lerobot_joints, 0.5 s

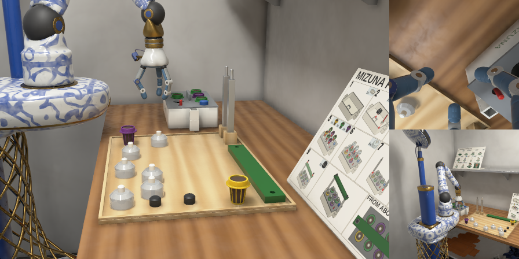R joints -59 29 -51 134 43 33 -38, 375 78 124, 1 0 -100, 98 21 1, 59, tips 0 -37 147, 33 19 147, -32 19 147. Torso joints 585. Base. Camera 300 -1276 394, 14 95 -28, 99 -15 0
{"j1.pos": -59.5, "j2.pos": 29.2, "j3.pos": -51.4, "j4.pos": 134.4, "j5.pos": 43.1, "j6.pos": 33.5, "j7.pos": -37.8, "grip.pos": 41, "thumb_x.pos": 0.0, "thumb_y.pos": -37.2, "thumb_z.pos": 146.8, "index_x.pos": 32.5, "index_y.pos": 19.0, "index_z.pos": 147.0, "middle_x.pos": -31.8, "middle_y.pos": 18.9, "middle_z.pos": 147.2, "t1.pos": 585.5, "forward.pos": 0.0, "left.pos": 0.0, "turn_left.pos": 0.0}

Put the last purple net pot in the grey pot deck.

{"j1.pos": -59.4, "j2.pos": 29.2, "j3.pos": -51.4, "j4.pos": 134.5, "j5.pos": 43.1, "j6.pos": 33.5, "j7.pos": -37.9, "grip.pos": 41, "thumb_x.pos": 0.0, "thumb_y.pos": -37.2, "thumb_z.pos": 146.8, "index_x.pos": 32.7, "index_y.pos": 19.1, "index_z.pos": 147.0, "middle_x.pos": -31.9, "middle_y.pos": 19.0, "middle_z.pos": 147.1, "t1.pos": 585.5, "forward.pos": -49.5, "left.pos": -90.9, "turn_left.pos": 0.0}
